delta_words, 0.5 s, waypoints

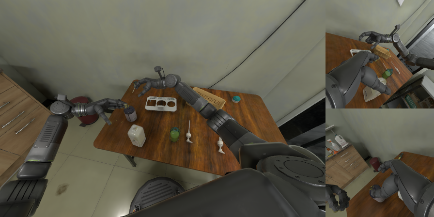R -144 425 505, -78 52 -34, -38 3 92, 68, tips 15 6 125, 24 88 126, 6 90 125, -10 40 66, -21 39 60. L -214 411 324, 87 31 -38, -41 5 -91, 96, tips 15 12 123, 21 -106 124, 4 -106 126, -12 -107 122, -28 -104 102. Base. Head -17 48. Camera 658, 1 76 65, 100 -1 0

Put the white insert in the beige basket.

R right 40 down 40 away 10 tipaway 4 cw 8 tipright 19 close 20t500509500i500488500m500488500r500500500l499499501 L up 1 near 1 tipaway 0t500500501i500499500m500499499r500500500l500499500 B500500500
